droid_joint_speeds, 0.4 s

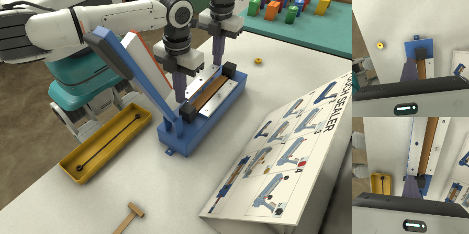R joints 111 0 -103 72 -66 85 -26, 468 49 921, 0 -1 -100, 100 7 0, 0. L joints 120 50 -114 103 108 -87 -38, 451 262 921, 0 2 -100, 100 8 0, 0. Torso joints 269. Camera 804 -300 1385, -48 46 -75, 74 67 -6

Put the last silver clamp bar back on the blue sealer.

[-0.06, 0.01, -0.04, 0.05, -0.05, -0.08, 0.03, 0.99, -0.08, 0.01, -0.02, 0.03, -0.07, 0.08, 0.02, 0.98, 0.000]
